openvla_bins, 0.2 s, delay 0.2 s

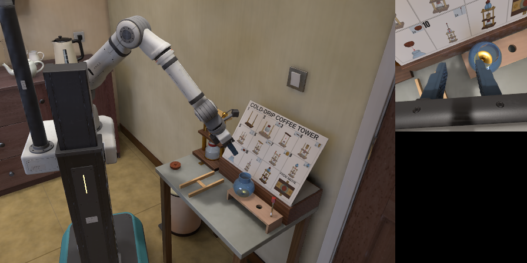R 140 71 1270, 49 65 58, 32 48 -82, 40. Base. Camera 929, 3 -87 -49

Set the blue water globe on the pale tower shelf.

139 150 132 129 137 124 92 128 128 128
